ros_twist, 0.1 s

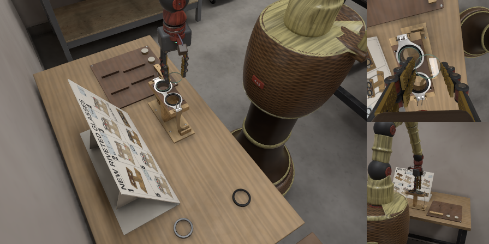R 494 -125 200, 0 -2 -100, -97 24 0, 48. Base. Camera 860 465 858, -34 -49 -80, -83 56 1

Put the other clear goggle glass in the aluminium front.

twist: {linear: {x: 0.099, y: 0.121, z: -0.052}, angular: {x: 0.00, y: 0.00, z: 0.00}}
gripper: {position: 0.045}
cmd_vel: {linear: {x: 0.000, y: 0.000}, angular: {z: 0.00}}
